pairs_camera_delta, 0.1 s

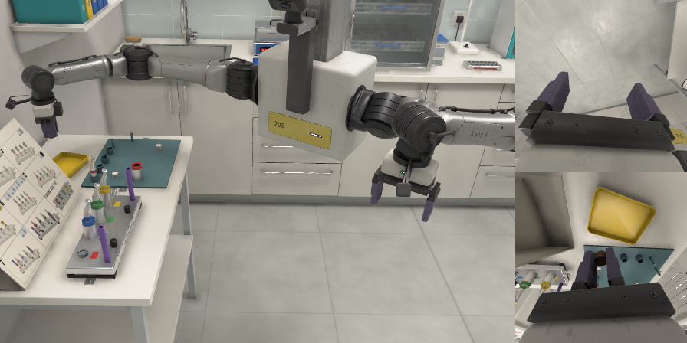R -656 -127 1489, -1 85 53, -23 -51 83, 18. L 291 65 947, -2 85 53, -84 -30 45, 94. Base. Camera 851, 2 -85 -53

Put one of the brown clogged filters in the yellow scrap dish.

R: position x=-10 y=+31 z=+42 rotation rx=+0.1 ry=-0.1 rz=+0.2 grip=-18 | L: position x=+0 y=+0 z=+0 | base forward=+0 left=+0 turn_left=+0.0
